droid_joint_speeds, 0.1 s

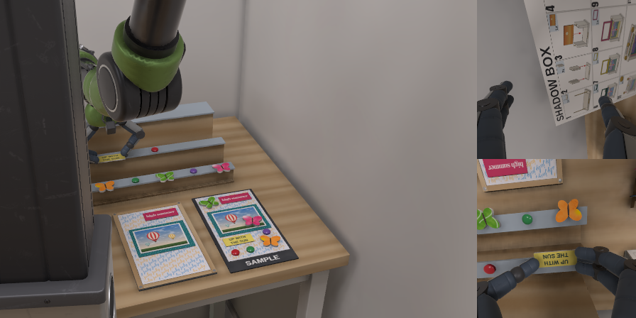R joints -26 19 61 -39 -90 -75, 542 -76 65, 0 0 -100, -24 97 0, 48, tips 0 -32 129, 12 33 131, -12 33 131. L joints 17 6 114 -13 -113 -19, 554 395 285, 67 23 -71, -74 9 -66, 126, tips 0 75 145, 12 -74 147, -12 -74 147. Torso joints 788. Camera -584 -170 740, 85 -14 -51, -13 -99 5

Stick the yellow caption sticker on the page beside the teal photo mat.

[-0.01, 0.02, -0.03, -0.02, 0.00, 0.01, 0.65, 0.000, 0.025, -0.005, 0.000, -0.013, 0.000, 0.000, -0.013, 0.000, 0.00, 0.01, -0.01, 0.00, 0.00, 0.00, 0.00, 0.000, 0.000, 0.000, 0.000, 0.000, 0.000, 0.000, 0.000, 0.000, 0.000]
